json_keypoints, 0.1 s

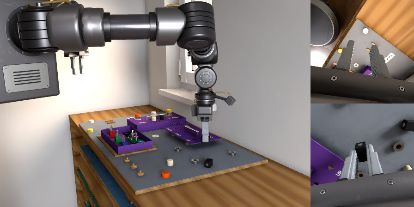R 559 -346 73, 0 0 -100, -76 -65 0, 17. L 450 374 264, 0 0 -100, 99 14 0, 30. Base. Camera -222 -1069 420, 61 77 -21, 78 -62 -4
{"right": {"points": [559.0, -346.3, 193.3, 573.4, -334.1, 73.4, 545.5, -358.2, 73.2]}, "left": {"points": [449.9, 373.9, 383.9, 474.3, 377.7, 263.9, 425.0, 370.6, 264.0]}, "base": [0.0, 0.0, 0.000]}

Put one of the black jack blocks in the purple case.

{"right": {"points": [549.6, -280.2, 198.9, 555.8, -273.2, 78.8, 542.1, -287.8, 78.9]}, "left": {"points": [450.2, 374.8, 383.4, 474.6, 378.4, 263.4, 425.3, 371.4, 263.5]}}
